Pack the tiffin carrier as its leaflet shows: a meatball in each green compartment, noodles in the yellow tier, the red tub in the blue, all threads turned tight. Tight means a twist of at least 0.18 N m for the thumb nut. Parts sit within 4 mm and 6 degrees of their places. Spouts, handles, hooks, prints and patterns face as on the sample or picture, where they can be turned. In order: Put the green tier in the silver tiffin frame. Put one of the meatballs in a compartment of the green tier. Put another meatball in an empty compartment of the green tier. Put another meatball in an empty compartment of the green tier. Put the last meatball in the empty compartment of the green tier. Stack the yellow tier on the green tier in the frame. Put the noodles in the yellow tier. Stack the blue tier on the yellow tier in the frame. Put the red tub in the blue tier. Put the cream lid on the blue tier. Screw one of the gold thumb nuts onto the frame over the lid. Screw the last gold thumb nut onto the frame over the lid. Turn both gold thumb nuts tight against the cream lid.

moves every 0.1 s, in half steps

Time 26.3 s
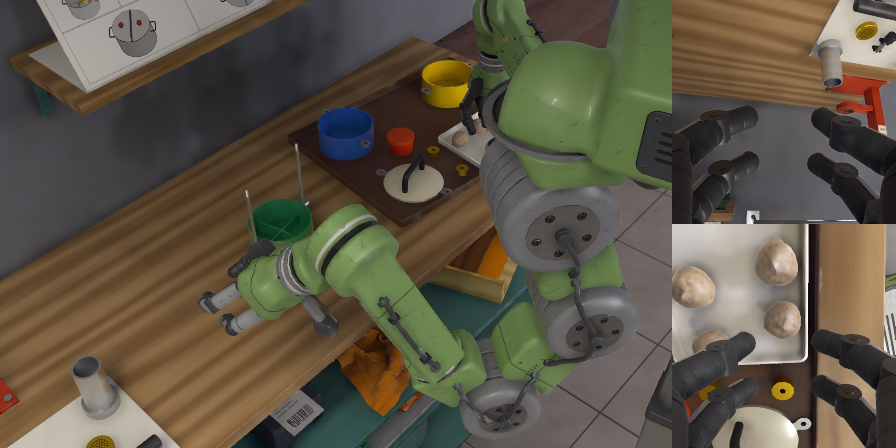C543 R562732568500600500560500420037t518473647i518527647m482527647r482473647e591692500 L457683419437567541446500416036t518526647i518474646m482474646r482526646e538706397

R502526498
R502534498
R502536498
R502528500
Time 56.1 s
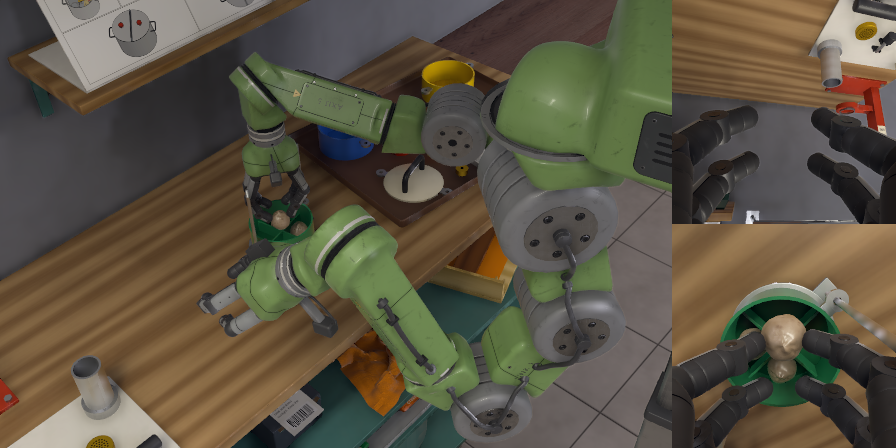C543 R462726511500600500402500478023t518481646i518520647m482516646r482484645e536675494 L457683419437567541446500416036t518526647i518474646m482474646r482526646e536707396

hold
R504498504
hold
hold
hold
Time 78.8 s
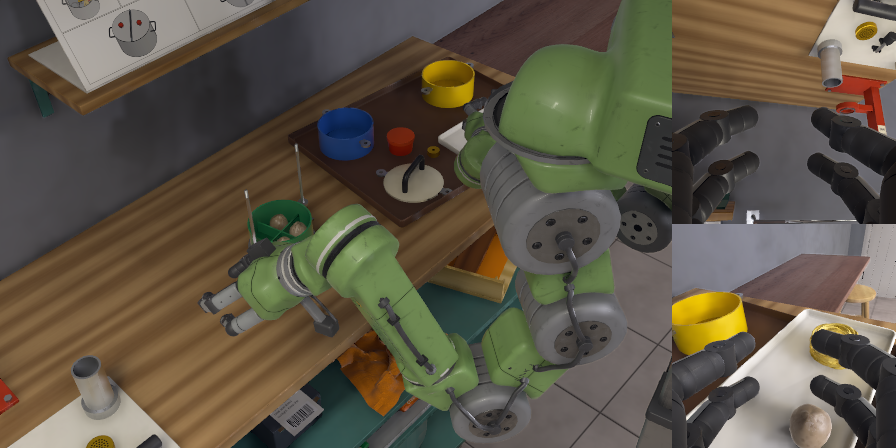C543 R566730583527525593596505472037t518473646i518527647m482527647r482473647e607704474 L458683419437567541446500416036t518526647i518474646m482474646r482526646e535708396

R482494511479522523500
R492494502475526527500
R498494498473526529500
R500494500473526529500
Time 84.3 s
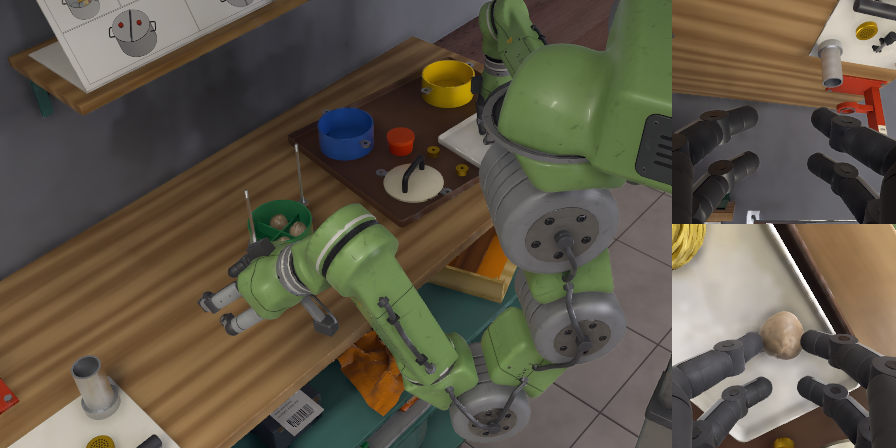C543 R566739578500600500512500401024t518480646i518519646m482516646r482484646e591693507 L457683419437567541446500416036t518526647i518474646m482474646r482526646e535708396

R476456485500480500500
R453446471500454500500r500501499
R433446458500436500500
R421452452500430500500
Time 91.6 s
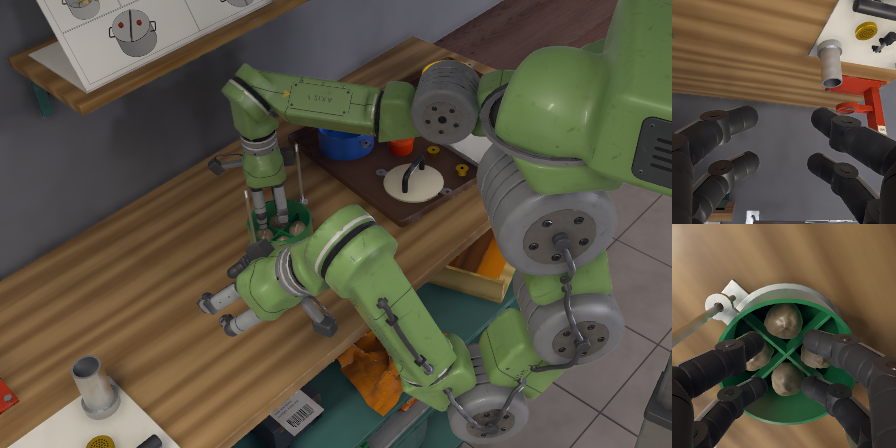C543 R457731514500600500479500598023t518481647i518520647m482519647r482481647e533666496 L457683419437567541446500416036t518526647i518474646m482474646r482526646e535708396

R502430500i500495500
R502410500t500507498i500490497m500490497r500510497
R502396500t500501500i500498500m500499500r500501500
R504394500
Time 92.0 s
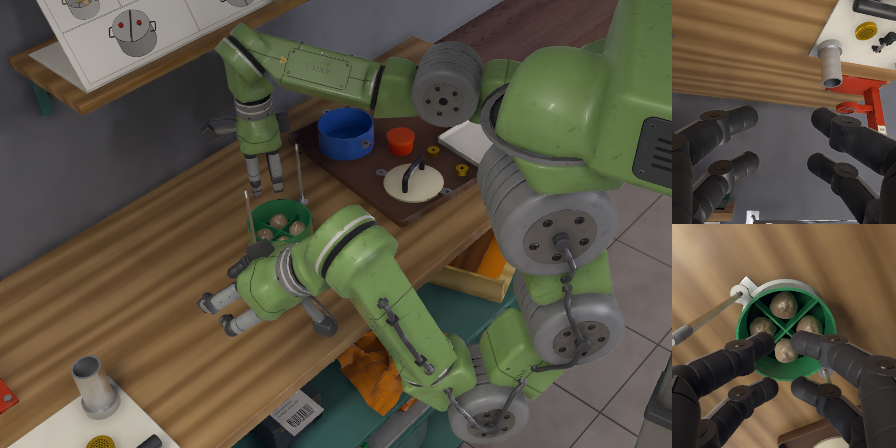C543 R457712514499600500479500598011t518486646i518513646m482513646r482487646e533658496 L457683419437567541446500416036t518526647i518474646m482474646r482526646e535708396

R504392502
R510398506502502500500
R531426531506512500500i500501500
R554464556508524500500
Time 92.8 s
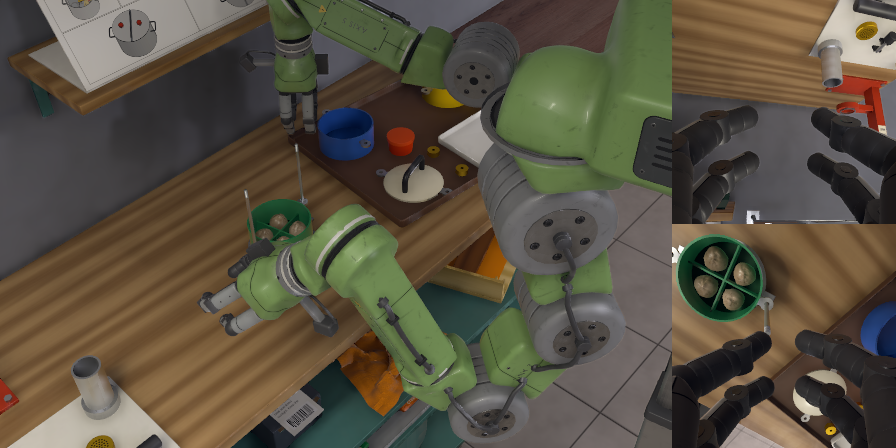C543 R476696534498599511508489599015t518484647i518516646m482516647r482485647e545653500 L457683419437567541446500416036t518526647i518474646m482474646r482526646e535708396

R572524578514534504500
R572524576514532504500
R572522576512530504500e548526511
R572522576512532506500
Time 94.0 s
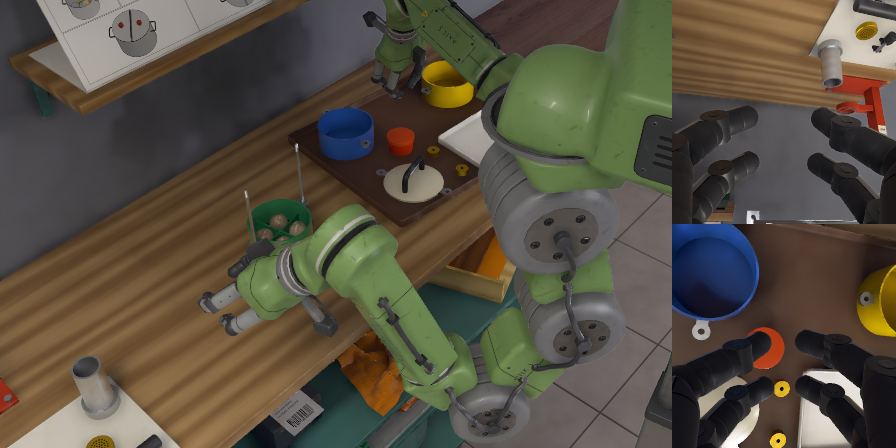C543 R520711585497592538572476565015t518484647i518516646m482516647r482485647e572675507 L457683419437567541446500416036t518526647i518474646m482474646r482526646e535708396

R570520574512530512500
R570522576514528514500
R570522576514528514500
R572522574512528514500
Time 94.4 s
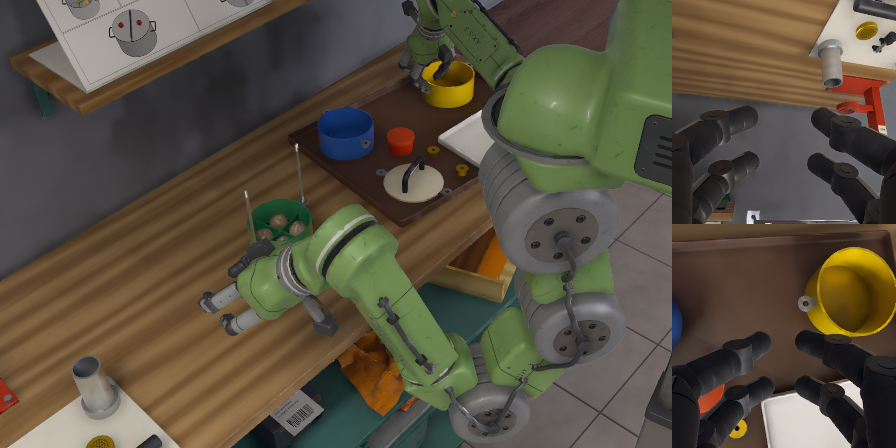C543 R535716602496589546587480546015t518484647i518516646m482516647r482485647e578680511 L457683419437567541446500416036t518526647i518474646m482474646r482526646e535708396

R570520574512528516500
R570520576513528518500
R570520576513528518500
R570520574514526516500
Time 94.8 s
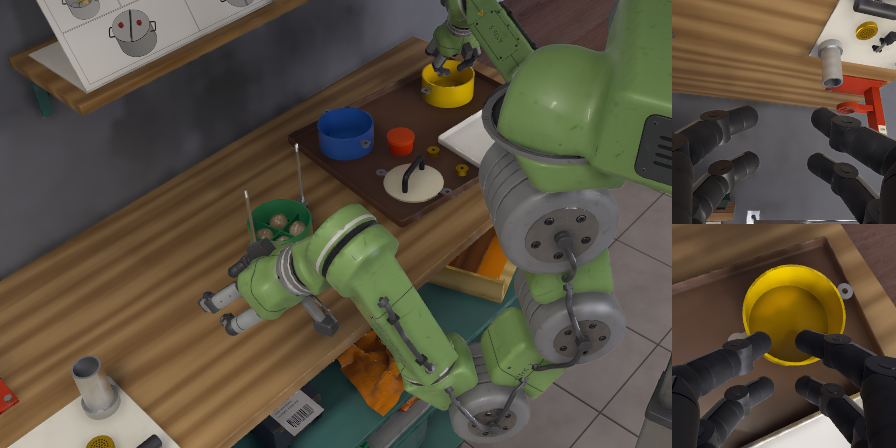C543 R550720618495584554596489526015t518484647i518516646m482516647r482485647e583685515 L457683419437567541446500416036t518526647i518474646m482474646r482526646e535708396

R568520572514526516500
R564518568511524518500
R550514553510518514500
R533508535508512510500
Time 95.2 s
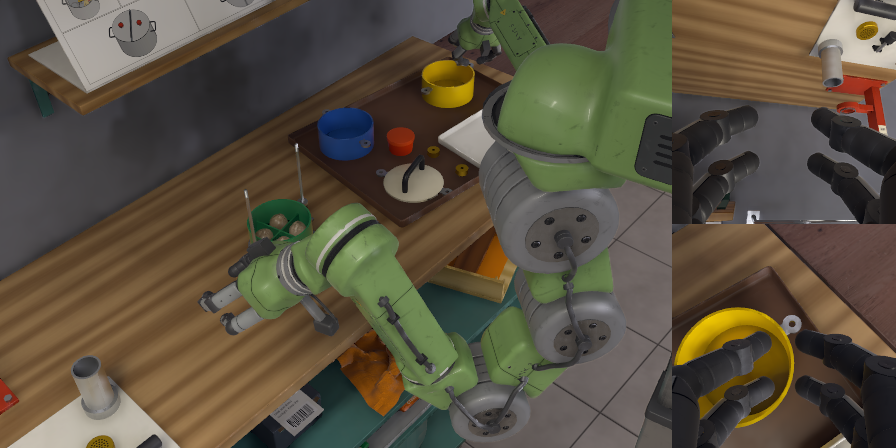C543 R562724632495580560600499510015t518484647i518516646m482516647r482485647e587686521 L458683419437567541446500416036t518526647i518474646m482474646r482526646e535708396

R516504514
R506498502502502502500
hold
hold
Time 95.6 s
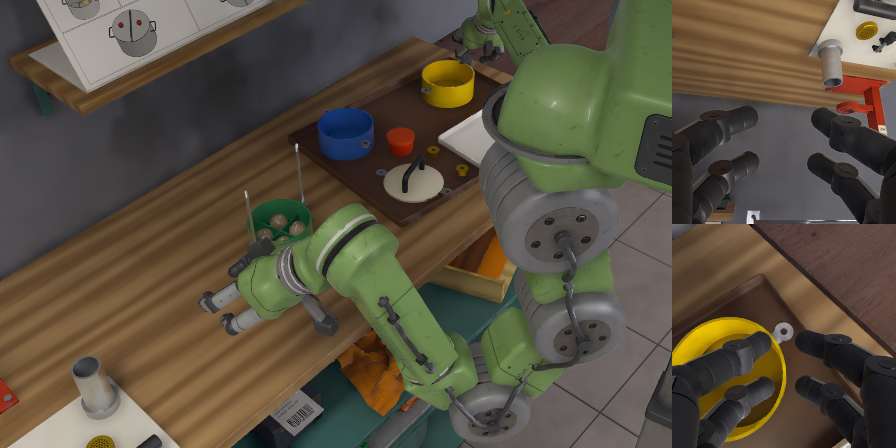C543 R563725633495579561600500508015t518484647i518516646m482516647r482485647e588687521 L457683419437567541446500416036t518526647i518474646m482474646r482526646e535708396

hold
hold
R498498498
R498498496
R498498496
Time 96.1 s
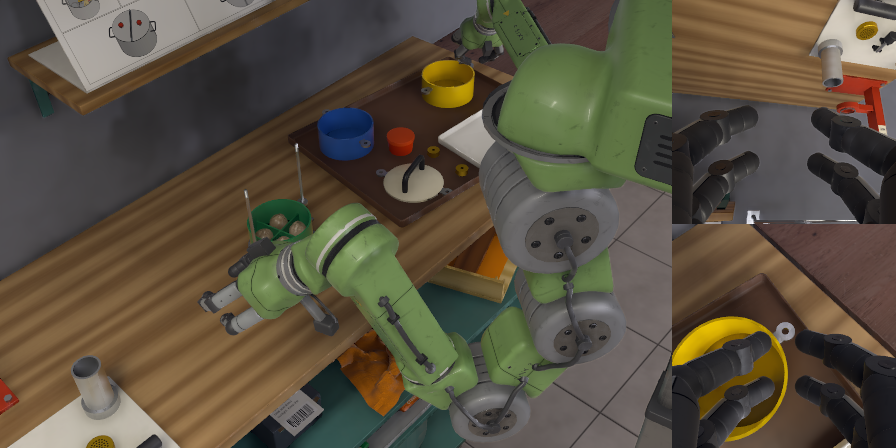C543 R563725633495579561600500508015t518484647i518516646m482516647r482485647e588687521 L458683419437567540446500416036t518526647i518474646m482474646r482526646e535708396

hold
hold
hold
R502514498
R502530498
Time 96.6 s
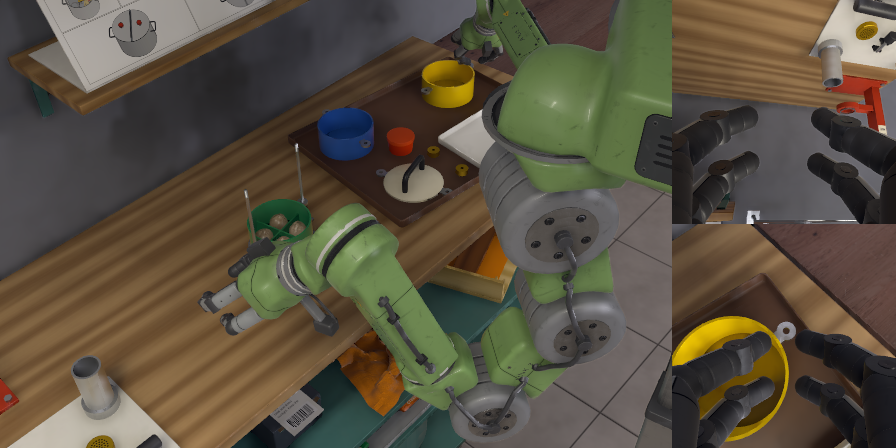C543 R563726633495579561600500508015t518484647i518516646m482516647r482485647e588687521 L458683419437567541446500416036t518526647i518474646m482474646r482526646e535708396

R500542498
R500542498
R502544496
R502540498
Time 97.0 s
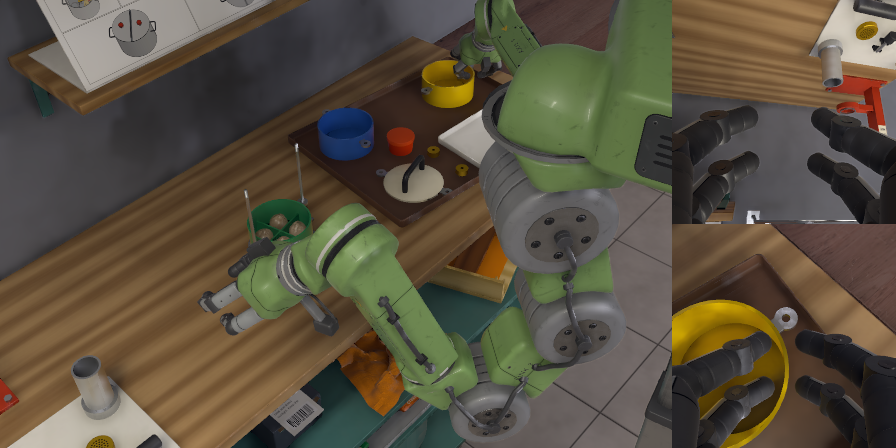C543 R563735633495579561600500508015t518484647i518516646m482516647r482485647e588690521 L457683419437567541446500416036t518526647i518474646m482474646r482526646e535708396

R500532498
R500520498
R500508498
R502502498
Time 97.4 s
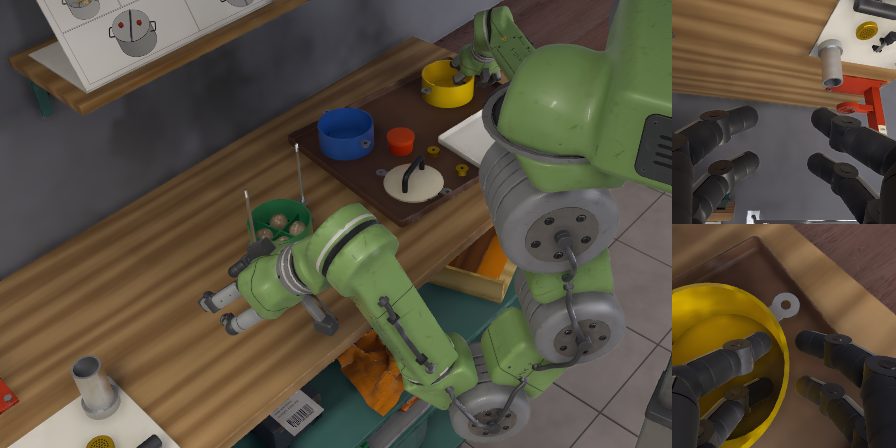C543 R563740633495579561600500508015t518484647i518516646m482516647r482485647e588691520 L458683419437567541446500416036t518526647i518474646m482474646r482526646e535708396

hold
hold
Rt500503500i500497500m500497500r500503500
Rt500505500i500495500m500495500r500505500
Rt500505500m500495500
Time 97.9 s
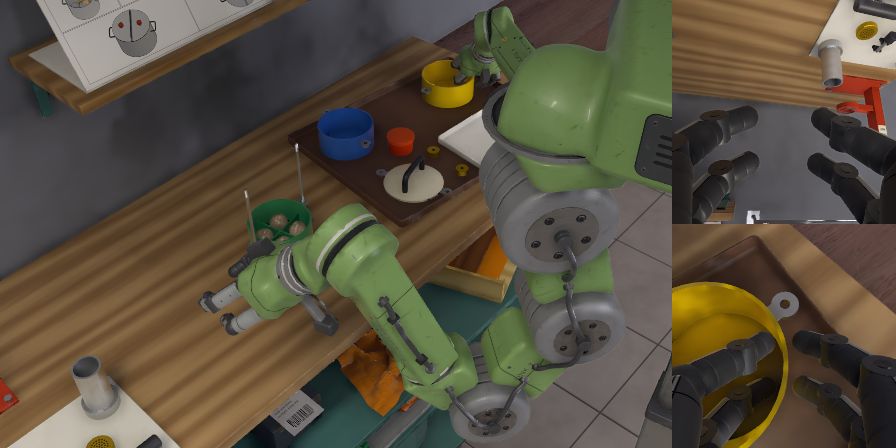C543 R563741633495579561600500508009t518488647i518513647m482513647r482487647e588691520 L458683419437567541446500416036t518526647i518474646m482474646r482526646e535708396

Rt500505500i500495500m500495500r500505500
Rt500505500i500495500m500495500r500505500
Rt500505500i500495500m500495500r500505500
R500494498t500505500i500495500m500495500r500505500
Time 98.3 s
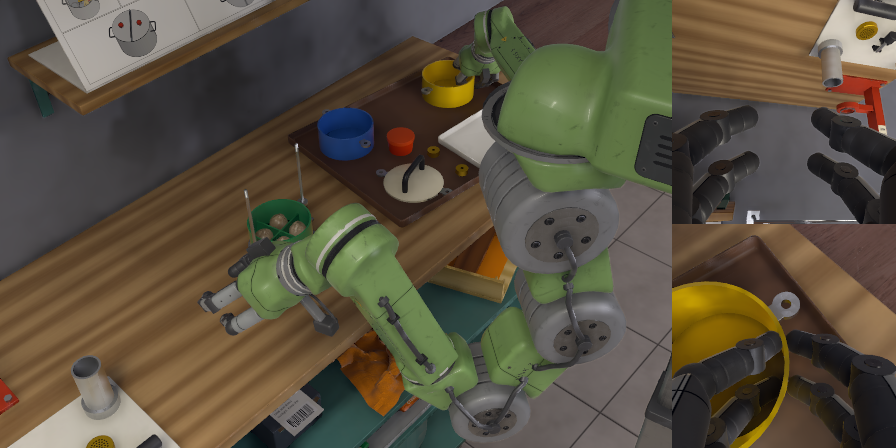C543 R563741633495579561600500508000t518492647i518509647m482509647r482492647e588691520 L457683419437567541446500416036t518526647i518474646m482474646r482526646e535708396

R500478498t500505498i500493497m500492497r500507497
R500458496t500515491i500478487m500477487r500522487
R496432492500498500500t501524484i500466477m500465476r500533477
R488414484500496500500t501527482i500465475m500463473r500536474
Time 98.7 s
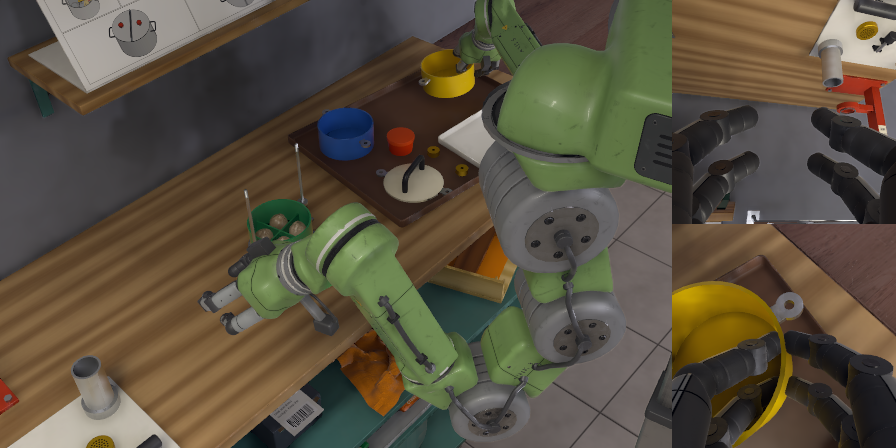C543 R562730632494579561600500509000t518494646i518506646m482506646r482494646e588690520 L458683419437567540446500416036t518526647i518474646m482474646r482526646e535708396

R473414463498494502500t501526483m500464474
R460426443498494502500t500525484m500465475
R448442428498494502500
R440456420498494500500
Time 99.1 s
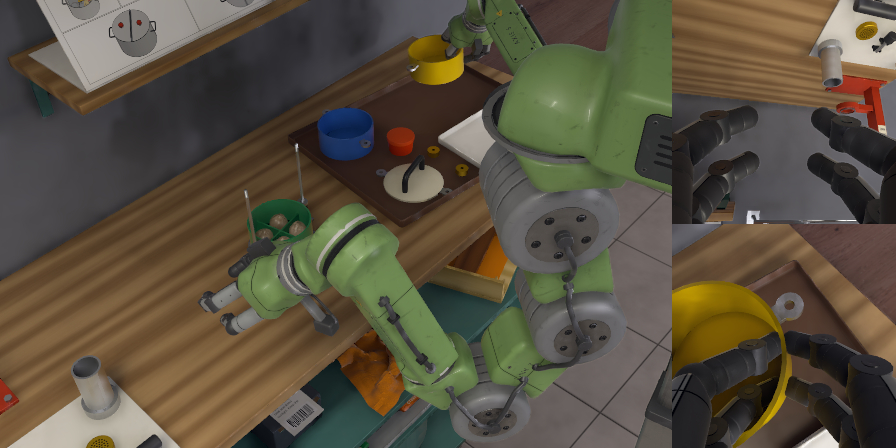C543 R553716620491579560599501513000t518494646i518506645m482506646r482494646e587688514 L458683419437567540446500416036t518526647i518474646m482474646r482526646e535708396

R436466418500494500500
R436470418500496502500
R438472416498494502500
R438472416498494502500
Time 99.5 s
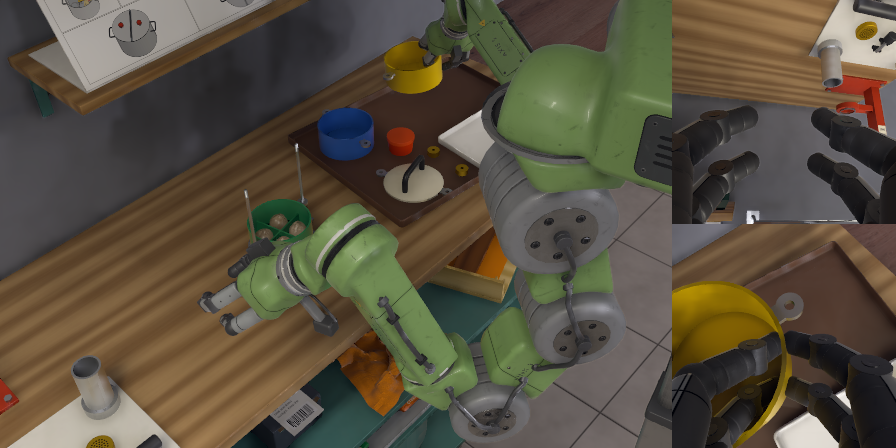C543 R539710603488579560598502518000t518494646i518506645m482506646r482494646e585688505 L457683419437567540446500416036t518526647i518474646m482474646r482526646e535708396

R438472416498494502500
R436472416498494502500
R436472418498494502500
R436472418498494502500
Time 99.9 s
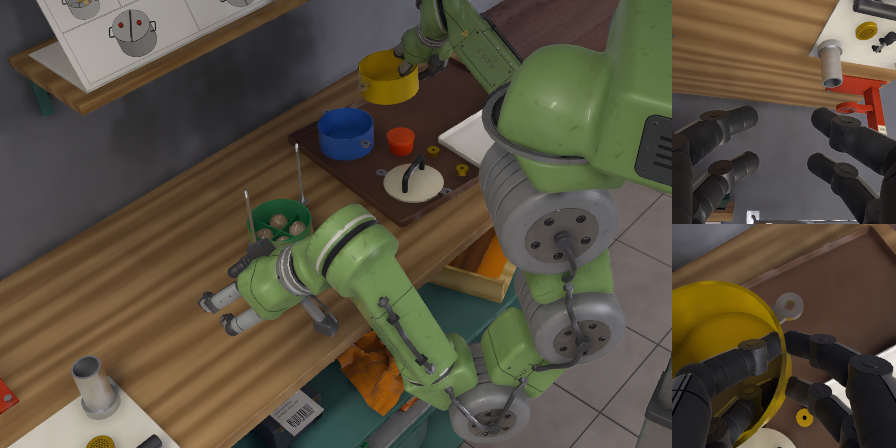C543 R526704585485580559598503521000t518494646i518506645m482506646r482494646e583688498 L457683419437567540446500416036t518526647i518474646m482474646r482526646e535708396

R438472416498494502500
R438470416500494502500
R438470418500494502500
R438472418498494502500
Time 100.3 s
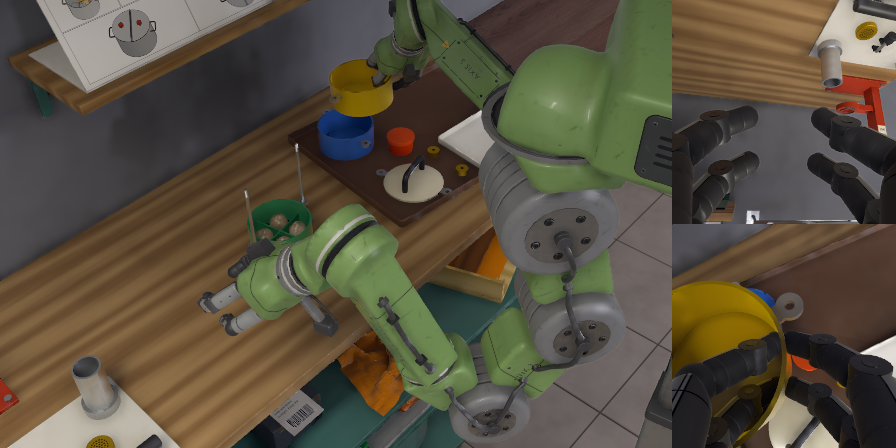C543 R512698568482579558597503526000t518494646i518506645m482506646r482494646e580686494 L457683419437567540446500416036t518526647i518474646m482474646r482526646e535708396

R438472418498494502500
R438472418
R438470420500494502500
R440472418500494504500
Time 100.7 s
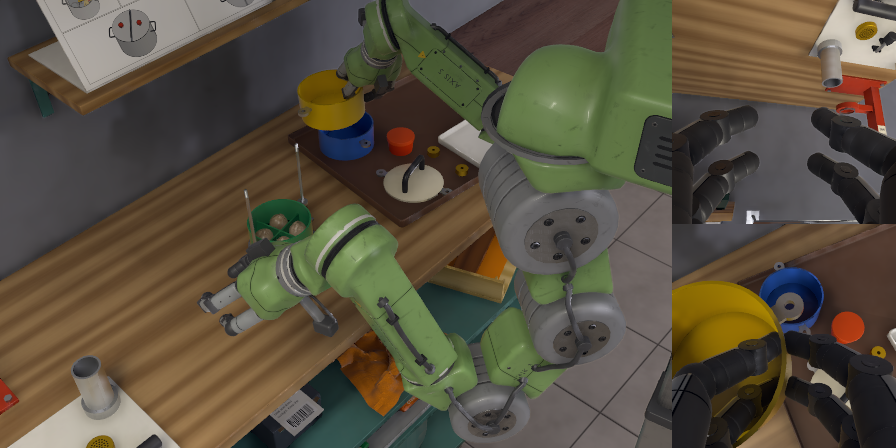C543 R499693550479579557596504529000t518494646i518506645m482506646r482494646e575682490 L457683419437567540446500416036t518526647i518474646m482474646r482526646e535708396

R440470418498494504500
R440470418498494502500
R440472420500494502500
R440476420500494502500
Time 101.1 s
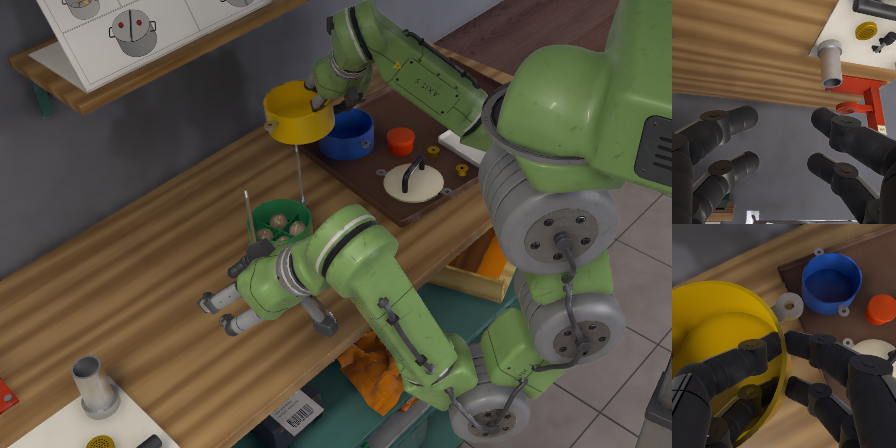C543 R485687533476579556594506533000t518494646i518506645m482506646r482494646e567677486 L457683419437567540446500416036t518526647i518474646m482474646r482526646e535708396

R440492418500494502500
R442512424500494502500
R460546445500494504500
R481570469498494504500
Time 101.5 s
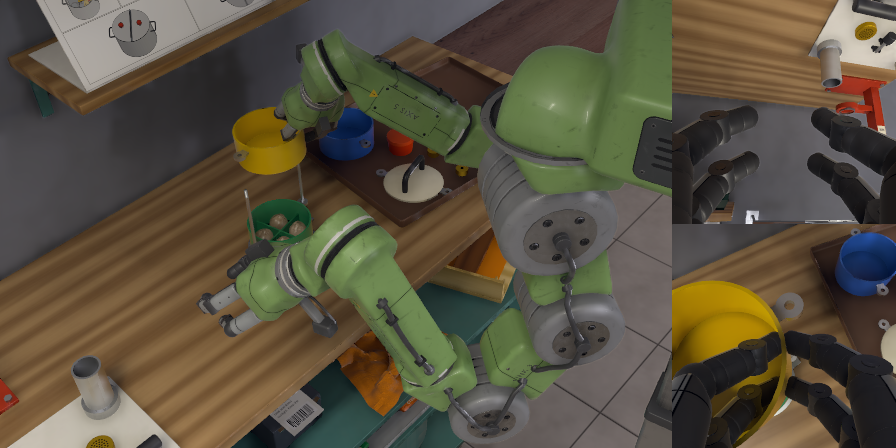C543 R474693519473579556593506536000t518494646i518506645m482506646r482494646e560677481 L457683419437567541446500416036t518526647i518474646m482474646r482526646e535708396

R496570488498494502500
R502550500500496502500
R504526502
hold
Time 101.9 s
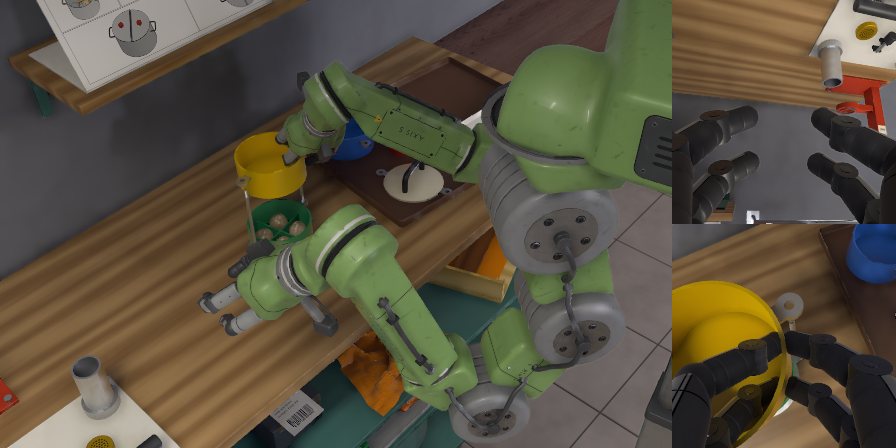C543 R474702518471579555592507538000t518494646i518506645m482506646r482494646e563683481 L457683419437567541446500416036t518526647i518474646m482474646r482526646e535708396

hold
hold
hold
hold
R506498502
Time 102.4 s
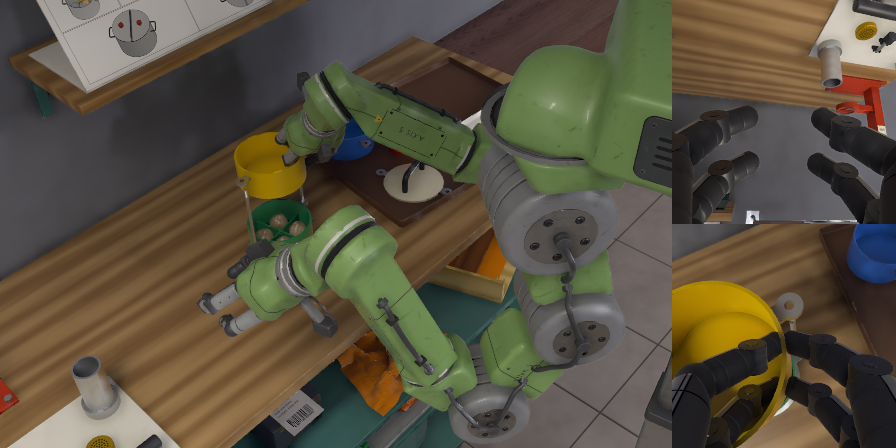C543 R474702518471579555592507538000t518494646i518506645m482506646r482494646e563683481 L457683419437567541446500416036t518526647i518474646m482474646r482526646e535708396

hold
R504496502
hold
hold
